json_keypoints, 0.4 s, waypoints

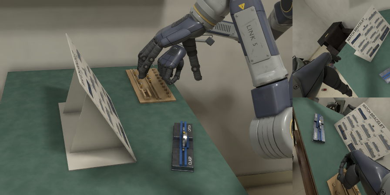R 476 -199 84, 3 -2 -100, 54 84 0, 0, tips 18 39 106, 20 51 108, 6 44 68, -10 41 61, -21 40 55. L 437 320 342, 0 0 -100, -100 0 0, 96, tips 15 12 123, 21 -106 124, 4 -106 125, -13 -107 122, -28 -104 102. Base. Camera 370 1132 676, 13 -89 -44, -99 -16 3
{"right": {"points": [472.7, -196.4, 203.9, 470.5, -207.4, 84.0, 481.3, -190.5, 83.9], "thumb": [17.5, 38.6, 105.8], "index": [19.9, 51.3, 107.6], "middle": [6.4, 43.5, 68.1], "ring": [-10.0, 41.1, 60.8], "little": [-21.1, 40.2, 55.3]}, "left": {"points": [437.0, 320.5, 461.7, 379.2, 320.5, 341.6, 495.2, 320.4, 341.8], "thumb": [15.0, 12.0, 123.1], "index": [21.1, -105.7, 124.2], "middle": [4.0, -106.2, 125.3], "ring": [-12.5, -106.9, 121.5], "little": [-28.1, -104.4, 102.2]}, "base": [0.0, 0.0, 0.000]}

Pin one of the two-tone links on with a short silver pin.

{"right": {"points": [447.4, -96.4, 207.0, 444.1, -106.8, 87.1, 457.5, -91.9, 87.1], "thumb": [17.4, 41.8, 103.9], "index": [20.3, 48.0, 105.7], "middle": [6.4, 43.5, 68.7], "ring": [-10.1, 41.2, 60.6], "little": [-20.6, 40.2, 55.3]}, "left": {"points": [437.0, 321.2, 461.5, 379.2, 321.0, 341.4, 495.2, 321.0, 341.6]}, "base": [0.1, 0.0, 0.000]}
